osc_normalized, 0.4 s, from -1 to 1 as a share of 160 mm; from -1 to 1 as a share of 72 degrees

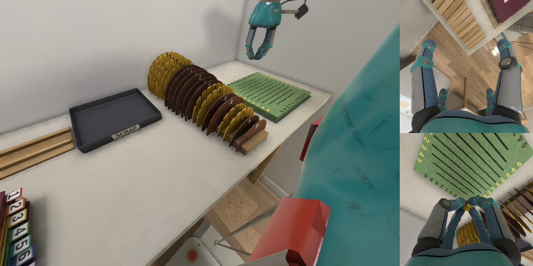R 353 -536 110, 1 -3 -100, 23 97 -3, 13, tips 0 -11 123, 13 0 123, 0 15 123, -13 0 123. L 343 464 347, 0 1 -100, 0 -100 -1, 126, tips 0 73 123, 73 0 123, 0 -73 123, -73 0 123. Base. Head -45 46. Camera 133 -57 249, 49 -49 -72, -71 -71 0

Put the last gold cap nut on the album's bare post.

[0.274, 0.609, 0.155, 0.009, 0.005, 0.276, 1.00, 0.000, 0.000, 0.000, 0.000, 0.000, 0.000, 0.000, 0.000, 0.000, 0.000, 0.000, 0.000, 0.000, 0.000, 0.000, 0.000, 0.000, 0.000, -1.00, 0.000, 0.000, 0.000, 0.000, 0.000, 0.000, 0.000, 0.000, 0.000, 0.000, 0.000, 0.000, 0.000, 0.000, 0.000, 0.000, 0.000]
